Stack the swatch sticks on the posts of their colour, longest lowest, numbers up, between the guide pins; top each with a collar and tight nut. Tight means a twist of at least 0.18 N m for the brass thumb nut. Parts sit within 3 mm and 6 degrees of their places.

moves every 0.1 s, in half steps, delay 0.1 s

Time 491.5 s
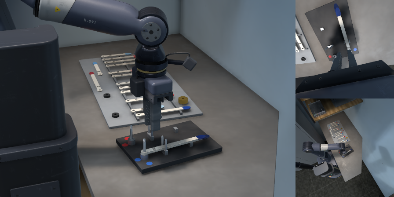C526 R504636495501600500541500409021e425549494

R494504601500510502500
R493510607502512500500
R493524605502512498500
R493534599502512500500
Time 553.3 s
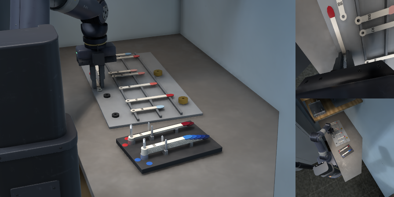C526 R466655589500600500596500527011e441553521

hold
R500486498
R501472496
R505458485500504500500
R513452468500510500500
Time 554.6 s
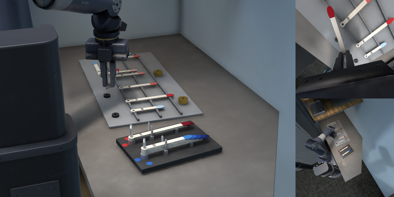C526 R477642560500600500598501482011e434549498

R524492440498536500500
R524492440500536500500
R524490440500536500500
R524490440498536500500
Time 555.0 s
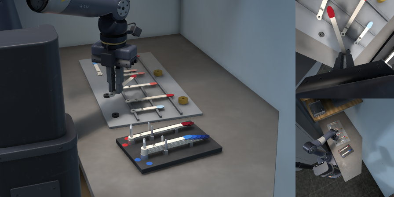C526 R482640547499600501589501455011e429549491

R525488440498536500500
R524488440498536500500
R524488436498536500500
R527490434498538500500
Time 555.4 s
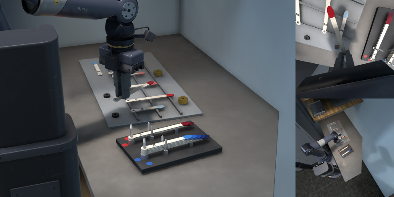C526 R487637534500600500574500432011e423549488

R528492430500536500500
R529494424500536498500
R529498424498534498500
R530502429498528500500
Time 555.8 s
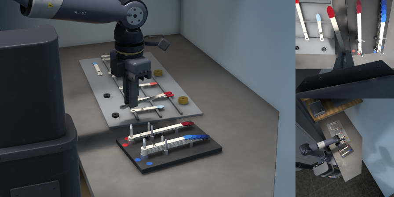C526 R492636518500600501553501415011e419550489

R525508440498518500500
R518512455498508500500
R512514474498502500500
R506512491
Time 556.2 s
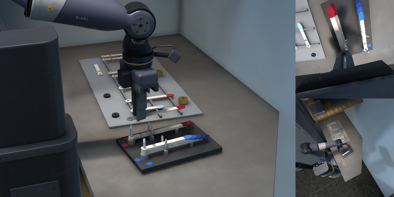C526 R497638506500600500542500409011e419550492

R502508498
hold
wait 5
R500502502
R498504502
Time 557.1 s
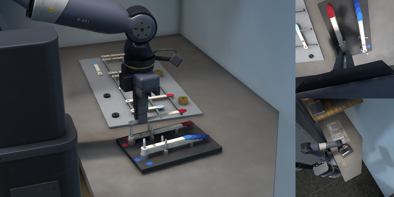C526 R498639505500600500542500409011e420549492

R498506502
R500508502
R502510500
R500512500
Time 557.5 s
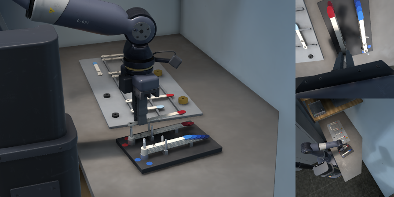C526 R497640506500600500542500409011e421549492

R500512500
R500510500
R500510500
R500512502
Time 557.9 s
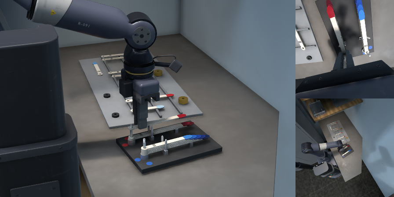C526 R497643505500600500542500409011e422549492

R500512502
R500510500
R500510500
R500512500
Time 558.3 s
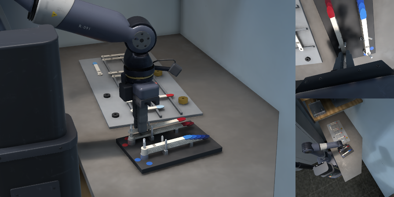C526 R497645506500600500542500409011e423549493

R500512500
R500510500
R500508500
hold
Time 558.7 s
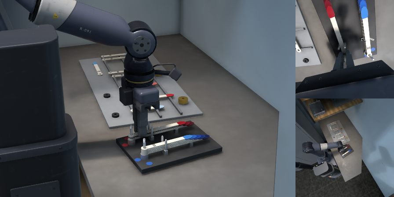C526 R497648505500600500542500409011e424549493

R500502502
hold
hold
R500500500500500500510
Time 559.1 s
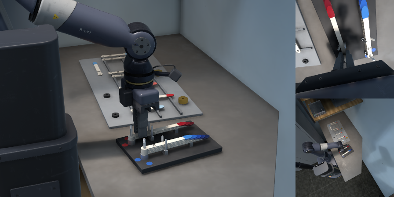C526 R497648506500600500542500409011e424549493

hold
hold
hold
hold
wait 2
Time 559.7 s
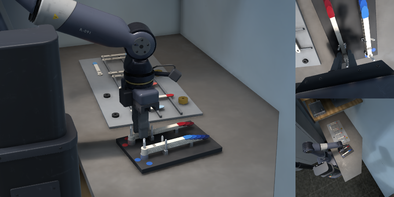C526 R497648505500600500542500409021e424549493

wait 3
R500490500
R500476500
R500460500
R501452504
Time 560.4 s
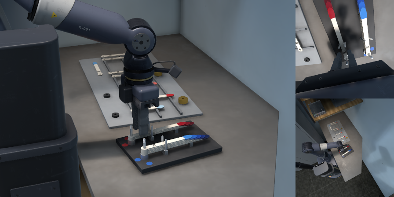C526 R497645505500600500542500409021e423549493

R500456516500502502500
R497464532
R496480554500504500500
R496496575500506500500
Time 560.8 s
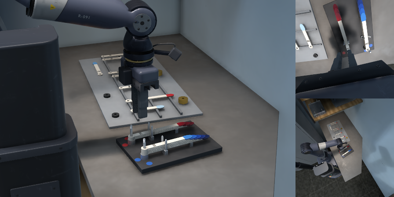C526 R497636510500600500541500409021e420549492

R495512587500508500500
R495520595502510500500
R495522597502510500500
R495522599502510500500
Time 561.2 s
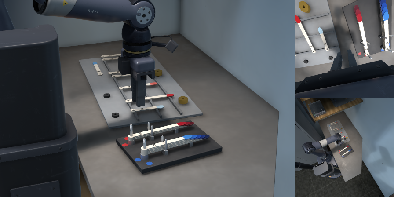C526 R496639529500600500535500406021e426549492

R495520597502510500500
R494516593502510500500
R494512581
R497512569502504500500
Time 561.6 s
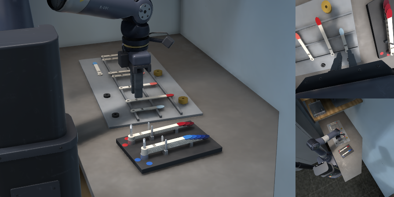C526 R495642550500600499528500404021e436549499

R498512555502504500500
R497512542
R499510524
R499510512
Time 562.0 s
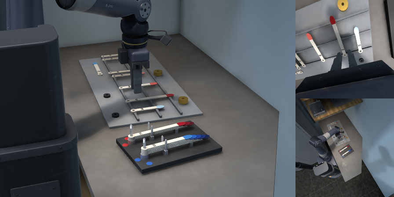C526 R495645560500600500527500404021e442550505

hold
hold
R500500500
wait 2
R498512500
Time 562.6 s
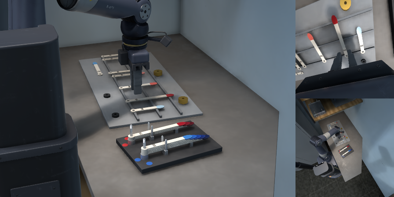C526 R495646561499600500527500404021e443550507

R498522500
R498526500
R500524500
R500518500
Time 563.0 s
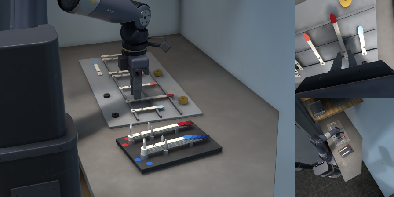C526 R495651561499600500527500404021e444551508

R500512500
hold
hold
R500498500500500498479
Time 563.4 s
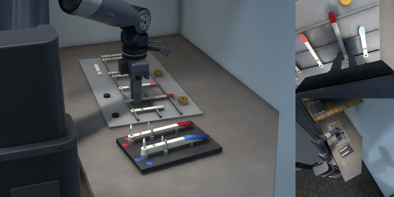C526 R495653561499600500527500404021e445551509

hold
R498500500
hold
hold
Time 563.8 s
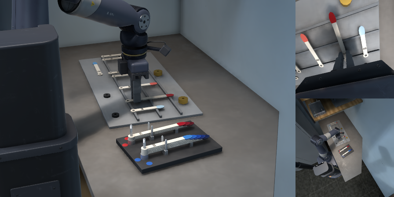C526 R494653561500600500527500404011e444551509

hold
R500490500
R501476496
R501462486
R502456472500498500500
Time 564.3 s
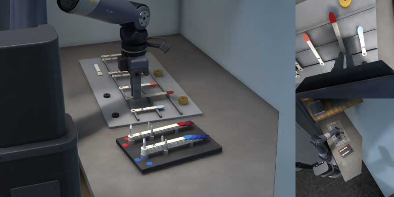C526 R495649561500600500527500404011e444551508

R503464449500496502500
R504474427498494502500
R505482411498492500500
R507482401498490500500
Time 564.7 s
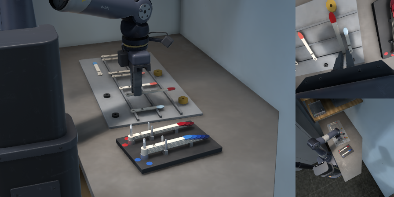C526 R495642548500600500530500405011e438549500

R508480399498490500500
R507478401498490500500
R505480403498490500500
R505482405498492500500
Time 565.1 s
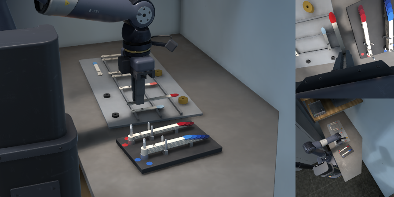C526 R496638527500600501537501407011e427549492

R506488415498492500500
R506496428
R504506444
R503514460498498500500
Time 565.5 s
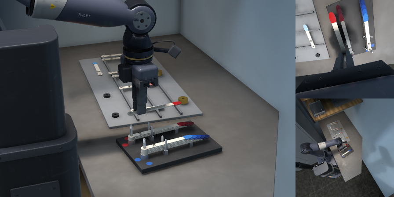C526 R497636509500600500541500409011e420549491

R502516480
R501514494
hold
R500502500
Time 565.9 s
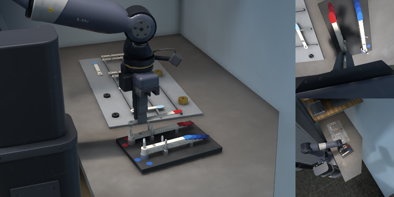C526 R497639505500600500542500409011e420549492

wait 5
R500502500
R500504502
R500506502
R500508500
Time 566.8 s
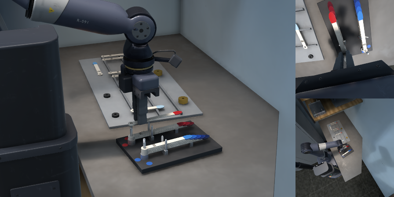C526 R497640505500600500542500409011e420549492

R502512500
R502512500
R500510500
R500512500
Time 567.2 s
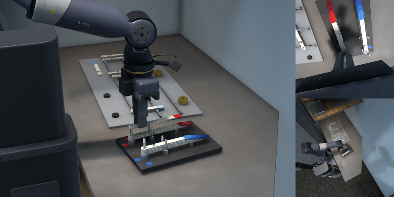C526 R497642505500600500542500409011e421549492

R502512500
R502512500
R502512500
R502512500
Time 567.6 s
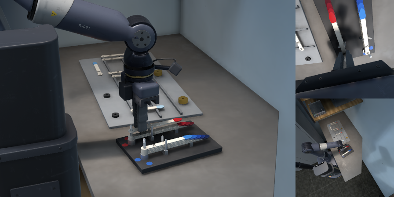C526 R497645505500600500542500409011e423549493

R502510500
R502510500
R500510500
R500508500
